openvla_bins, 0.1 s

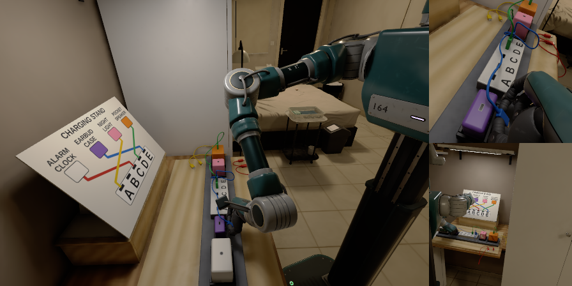R 44 249 572, -32 83 46, 0 -48 88, 2, tips 19 35 106, 19 58 108, 6 45 62, -11 43 56, -22 42 51. Base. Camera 556, -5 -87 -49

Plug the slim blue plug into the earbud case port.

127 123 126 127 124 135 0 128 128 128 128 128 128 128 128 128 128 128 128 128 128 128 128 128 128
